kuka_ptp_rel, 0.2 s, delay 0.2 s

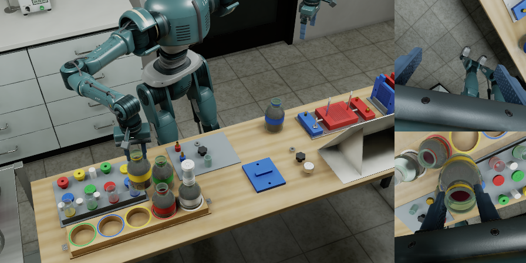R joints 94 81 -87 86 90 -97 39, 415 -529 1081, 0 0 -100, -56 -83 -1, 41. L joints 105 84 -91 110 -84 102 -136, 372 419 1119, 1 0 -100, 29 -96 1, 110. Torso joints 471. Base. Camera 1334 -1057 2169, -55 47 -69, 68 73 -3

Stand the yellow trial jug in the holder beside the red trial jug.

R: PTP_REL {A1 -1.09, A2 -1.04, A3 -0.31, A4 -3.82, A5 -0.31, A6 1.21, A7 -2.23}
R: GRIP(32.4)
L: PTP_REL {A1 0.03, A2 0.08, A3 0.03, A4 0.09, A5 0.01, A6 0.02, A7 0.02}
